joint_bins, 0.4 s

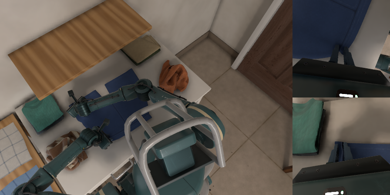R joints 76 -5 -95 58 41 -60 70, 625 97 798, 65 10 -76, 16 -99 1, 16. L joints 85 43 -105 123 -99 57 -10, 348 69 797, -1 -34 -94, -100 0 0, 16. Torso joints 316. Base. Camera 7 129 1891, 31 -30 -90, -68 -73 1

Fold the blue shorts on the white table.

128 131 129 130 129 129 127 19 128 128 129 125 130 128 124 20 128 128 128 128
